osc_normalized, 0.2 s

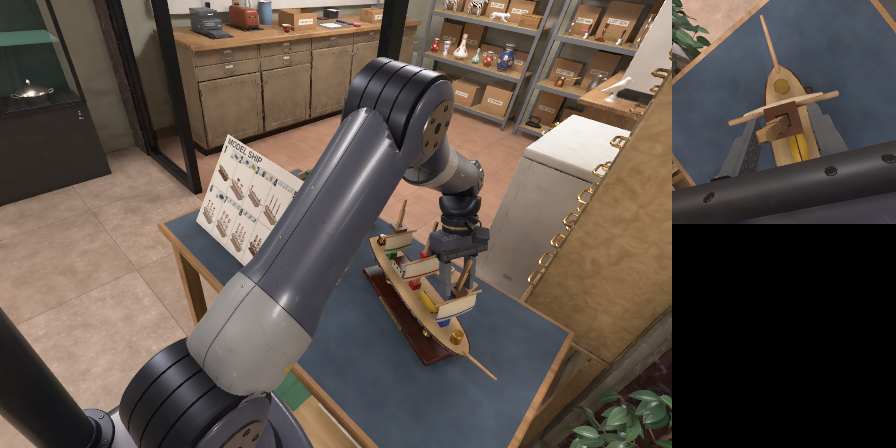R 579 -52 970, -17 -36 -92, -93 38 2, 48. Base. Camera 20 -192 1506, 59 52 -62, 70 -71 8

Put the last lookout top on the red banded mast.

[0.004, 0.005, 0.140, 0.000, 0.000, 0.000, 0.13, 0.000, 0.000, 0.000]
